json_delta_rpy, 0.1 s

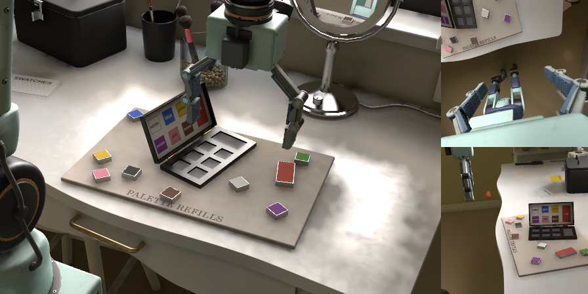R 357 -184 309, 1 0 -100, 0 -100 0, 138. Base. Camera -396 -451 812, 78 30 -55, 39 -92 5

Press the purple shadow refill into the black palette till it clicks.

{"base": {"forward": 20.7, "left": 4.1, "turn_left": -0.1}}
